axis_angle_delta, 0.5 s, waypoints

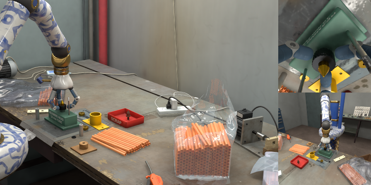R 483 203 66, -1 0 -100, 97 23 -1, 36, tips 0 -26 131, 23 12 132, -22 15 132. Base. Camera -388 -1312 718, 61 72 -32, 77 -64 2

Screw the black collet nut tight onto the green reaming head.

position: 0.0 -0.1 0.0; rotation: 0.09 0.09 -0.99 0.2; gripper: 2.5; thumb: 0.0 0.7 0.1; index: -0.5 -0.1 0.1; middle: 0.4 -0.5 0.1
base: 0.0 0.0 0.0
